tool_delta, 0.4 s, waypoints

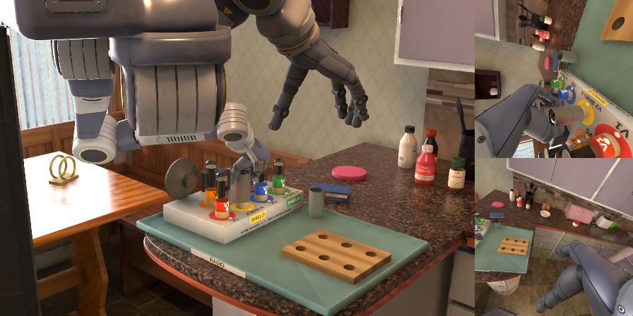R 107 190 807, -10 96 25, 91 -2 42, 96, tips 15 -12 123, 21 106 124, 4 106 125, -13 107 122, -28 104 102. L 15 462 1341, -35 80 49, -80 1 -59, 33, tips 15 -20 125, 24 -68 126, 6 -68 126, -10 -43 56, -22 -42 51. Base. Camera 603, 0 30 95, 100 0 0

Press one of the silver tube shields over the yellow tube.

R500500500t500500500 L511501516500500500485t505458484i497521492m499520492r500500500l500500500 B500500500
